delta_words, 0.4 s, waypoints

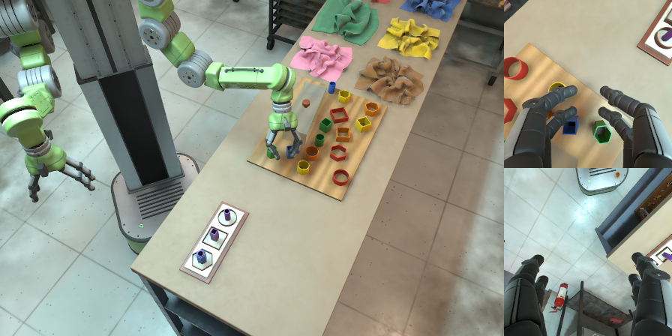R -530 964 624, 4 99 -11, 98 -1 22, 126, tips 18 -74 147, 18 74 147, -18 74 147, -18 -74 147. L 83 1141 865, 6 88 -47, -99 0 -13, 33, tips 18 25 146, 18 -24 146, -18 -25 146, -18 25 146. Base. Camera 1237, -2 82 58, 100 2 0

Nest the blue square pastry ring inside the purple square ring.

R right 0 L right 30 down 12 away 39 tipaway 2 ccw 1 close 1t500500500i500500500m500499500r500500500 B500500500
